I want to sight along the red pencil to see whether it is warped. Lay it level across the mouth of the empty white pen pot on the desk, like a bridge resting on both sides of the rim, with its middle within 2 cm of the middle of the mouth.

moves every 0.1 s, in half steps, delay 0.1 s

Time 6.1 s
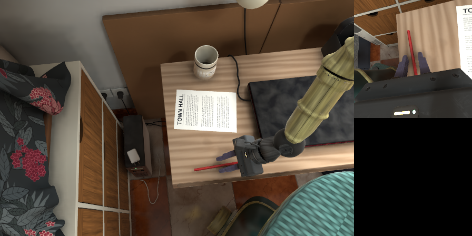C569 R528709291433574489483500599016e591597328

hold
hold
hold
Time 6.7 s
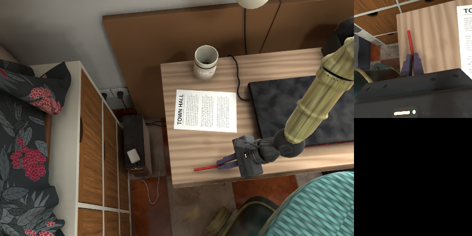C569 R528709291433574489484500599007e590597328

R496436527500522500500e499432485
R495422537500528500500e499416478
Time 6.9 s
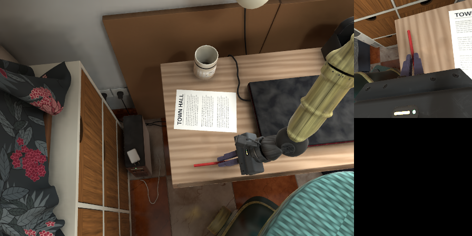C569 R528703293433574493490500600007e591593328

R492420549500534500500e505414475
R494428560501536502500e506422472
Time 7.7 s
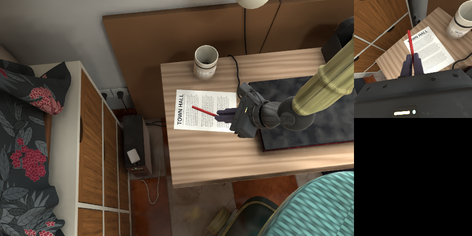C569 R524679324439574528542500591007e591564317

R491486593503538501500
R494490594501538502500e465494489
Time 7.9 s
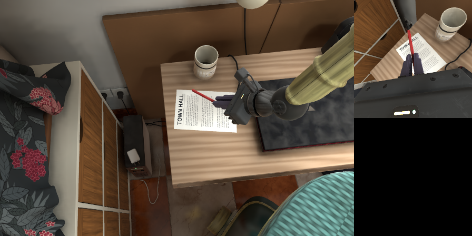C569 R523677334443574537554500584007e589562316

R494494594500538500500e459496490
R491496593502536499500e455502492
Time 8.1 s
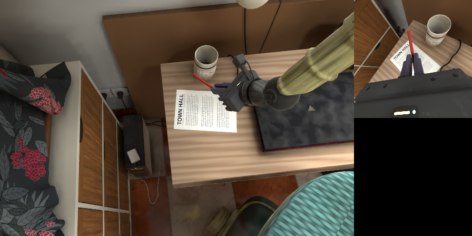C569 R523677345449573545566500575007e586561315

R493500592502536499500e450508495
R493504592500536500500
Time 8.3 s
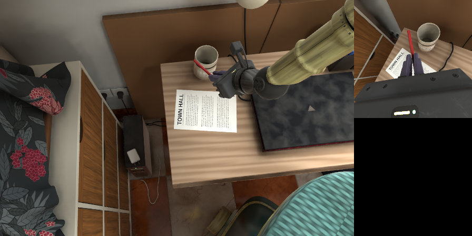C569 R522677355456574551576500565007e581562314

R494506587500536500500
R496506577502532499500
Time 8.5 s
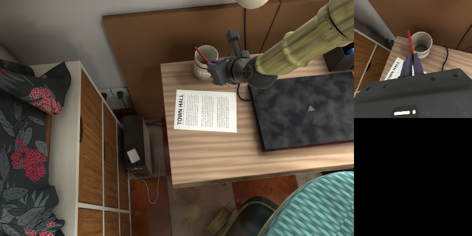C569 R521677365463574556584500555007e576563314

R495504559502524499500
R497504538500516500500
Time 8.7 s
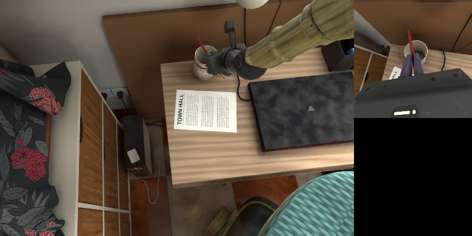C569 R520678371468574560588500547007e570565314

R499502519500508500500
hold
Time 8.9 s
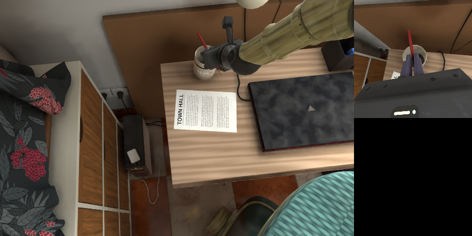C569 R520679376472574561591500541007e567567313

hold
hold
hold
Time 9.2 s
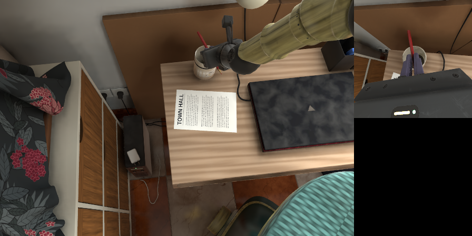C569 R520679376473574562592500540007e566567313

R498508505
R495518512
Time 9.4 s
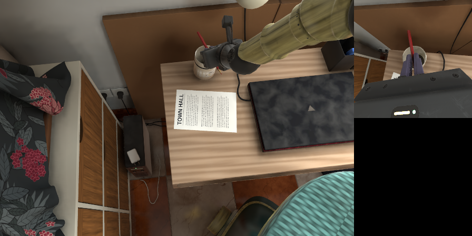C569 R520679377473574562592500540007e566567313

R491526514
R491528514
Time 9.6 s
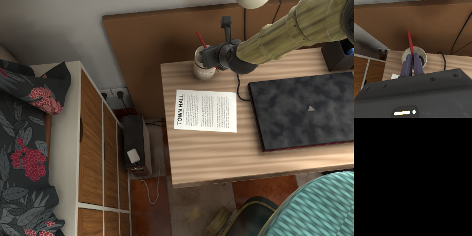C569 R519681378473574562592500540007e566569314

R493522508
R497516504
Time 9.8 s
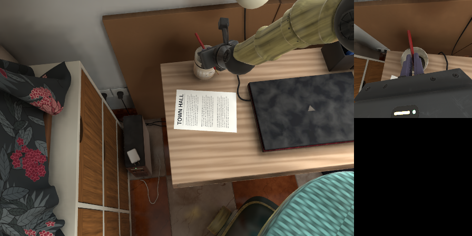C569 R518685380473574562592500540007e565573315

hold
hold
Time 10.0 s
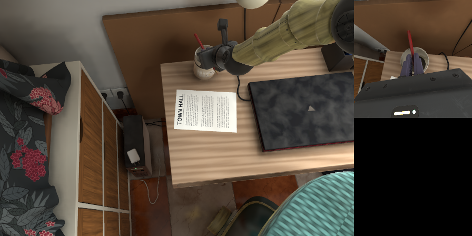C569 R518685380473573562592500540007e565574316

R502506499500500500500
hold
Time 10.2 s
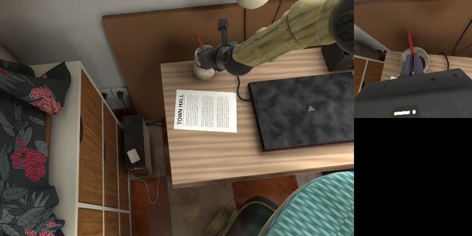C569 R518685380473573562592500540007e565574316

hold
R502504499497500499523
